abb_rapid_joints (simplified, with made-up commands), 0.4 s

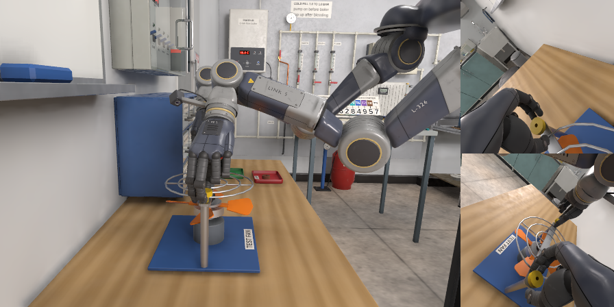R joints -8 56 23 52 19 -111 -93, 573 -114 163, 0 0 -100, -8 100 0, 32, tips 15 23 125, 23 70 126, 6 71 125, -10 40 66, -21 39 60. L joints -33 52 20 59 -56 -107 82, 575 121 163, 1 0 -100, -20 -98 0, 32, tips 15 -23 124, 23 -70 125, 7 -70 125, -10 -40 66, -21 -39 59. Torso joints 536. Base. Camera 522 693 359, 1 -98 -21, -100 -1 2
T_ROB_R: MoveAbsJ [-8.3,56.1,22.7,52.5,19.1,-111.1,-92.7], v10, fine, tool0;
T_ROB_R: g_MoveTo 32.1;
T_ROB_R: Set_thumb [14.7,23.4,124.5];
T_ROB_R: Set_index [23.5,69.9,125.7];
T_ROB_R: Set_middle [5.9,71.1,125.1];
T_ROB_R: Set_ring [-9.7,40.2,65.8];
T_ROB_R: Set_little [-21.4,39.0,59.6];
T_ROB_L: MoveAbsJ [-33.5,52.0,20.4,59.4,-55.7,-106.7,81.5], v10, fine, tool0;
T_ROB_L: g_MoveTo 32.4;
T_ROB_L: Set_thumb [15.5,-23.1,123.8];
T_ROB_L: Set_index [23.4,-70.5,124.9];
T_ROB_L: Set_middle [6.6,-70.5,125.1];
T_ROB_L: Set_ring [-9.6,-40.3,65.6];
T_ROB_L: Set_little [-21.5,-39.0,59.3];
Set_torso [536.1];
Set_base [0.0,0.0,0.0];

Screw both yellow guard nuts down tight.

T_ROB_R: MoveAbsJ [-4.7,65.2,15.4,33.7,20.1,-115.4,-112.6], v200, fine, tool0;
T_ROB_R: g_MoveTo 19.8;
T_ROB_R: Set_thumb [15.4,32.7,123.1];
T_ROB_R: Set_index [23.1,62.3,124.9];
T_ROB_R: Set_middle [5.9,66.3,125.1];
T_ROB_R: Set_ring [-9.7,40.3,65.4];
T_ROB_R: Set_little [-21.3,38.9,59.7];
T_ROB_L: MoveAbsJ [-30.7,62.1,24.8,41.8,-58.4,-114.4,106.0], v200, fine, tool0;
T_ROB_L: g_MoveTo 23.8;
T_ROB_L: Set_thumb [14.6,-28.2,124.8];
T_ROB_L: Set_index [23.4,-64.8,125.9];
T_ROB_L: Set_middle [6.6,-68.6,125.5];
T_ROB_L: Set_ring [-9.6,-40.5,65.7];
T_ROB_L: Set_little [-21.4,-39.0,59.7];
